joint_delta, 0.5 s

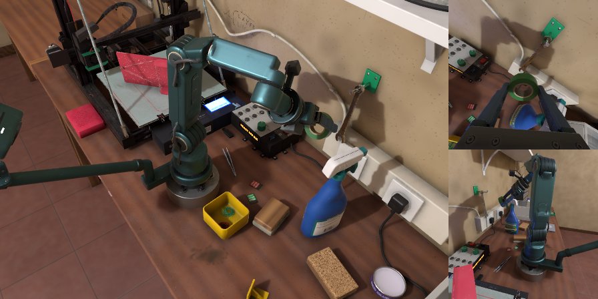R joints -23 -3 94 44 73 78, 201 223 267, 1 72 -69, 88 32 34, 61. Camera 570 -304 821, -56 41 -72, 58 81 0

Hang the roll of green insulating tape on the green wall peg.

R453516419588480822490
